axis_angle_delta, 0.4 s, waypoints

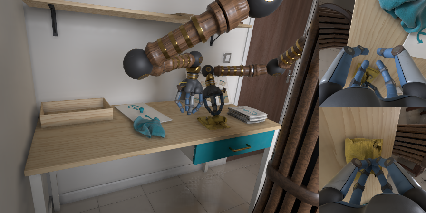R 511 -52 73, -50 0 -86, -61 71 35, 0, tips 0 -11 180, 10 -1 177, -1 9 176, -13 0 180. L 466 197 130, 0 1 -100, 39 92 1, 40, tips 0 30 179, 30 0 179, 0 -30 179, -30 0 179. Base. Camera -416 814 498, 85 -42 -32, -42 -90 7

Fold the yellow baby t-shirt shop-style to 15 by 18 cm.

right position: -1.4 -0.3 1.2; rotation: -0.01 -1.00 0.00 7.7; gripper: 0.0; thumb: 0.0 0.4 -0.2; index: -1.1 0.1 -0.7; middle: 0.1 -1.0 -0.6; ring: 0.5 0.1 -0.3
left position: 0.0 0.0 0.0; gripper: 3.9; index: 0.0 0.0 0.0; middle: 0.0 0.0 0.0; ring: 0.0 0.0 0.0
base: 0.0 0.0 0.0
